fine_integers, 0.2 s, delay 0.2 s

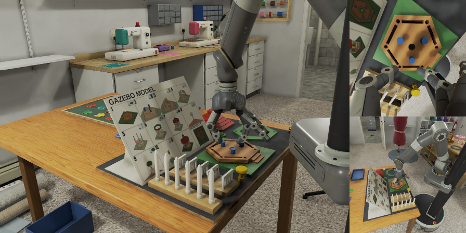R 389 287 104, 0 -4 -100, -19 -98 4, 46, tips 0 -36 176, 30 124 157, 0 34 178, -30 125 157. Base. Camera -574 468 527, 94 1 -33, -1 -100 -4
38927,28650,10442,30888,-2917,-4,4626,0,-3601,17593,3034,12416,15701,0,3355,17845,-3034,12469,15685,0,0,0

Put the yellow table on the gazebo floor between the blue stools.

29482,27425,11384,31149,-2554,16,4661,0,-3631,17587,3034,12446,15764,0,3374,17839,-3034,12584,15645,0,0,-2
